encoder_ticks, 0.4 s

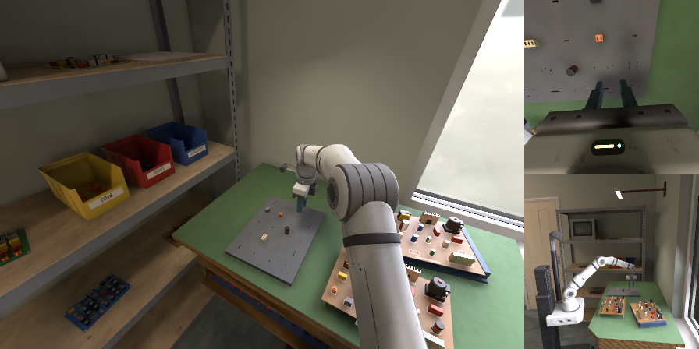R joints -20 47 67 0 66 121, 692 229 86, 0 0 -100, 98 -19 0, 30. Torso joints 407. Base. Camera 9 176 659, 81 25 -54, 30 -96 0
1821,2581,2807,2046,2803,3424,30,407,0,0,2048

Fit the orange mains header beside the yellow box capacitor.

1754,2658,2709,2053,2824,3500,30,407,0,0,2048
